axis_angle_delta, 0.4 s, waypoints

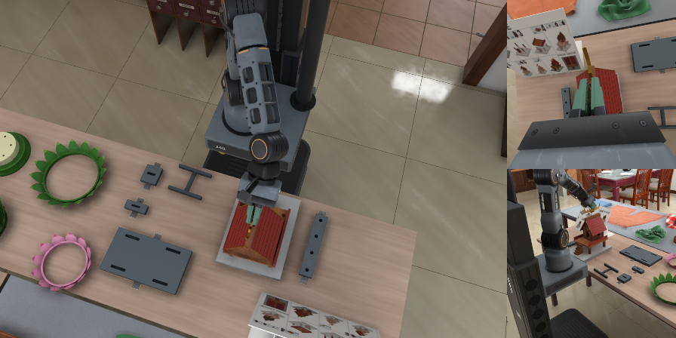R 465 162 1027, 68 2 -73, 3 -100 0, 5. Base. Camera 824 280 2065, -42 -14 -90, -31 95 0

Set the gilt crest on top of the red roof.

position: 0.0 0.0 -0.8; rotation: 0.89 0.28 -0.35 0.2; gripper: 0.0
base: 0.0 0.0 0.0
